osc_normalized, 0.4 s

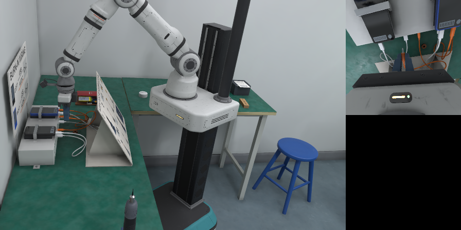R 530 -211 140, -2 0 -100, -60 -80 1, 9. Base. Camera 1149 941 828, -67 -60 -44, -70 70 13

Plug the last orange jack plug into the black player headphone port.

[0.076, 0.110, -0.190, 0.000, -0.006, 0.120, 0.99, 0.000, 0.000, 0.000]
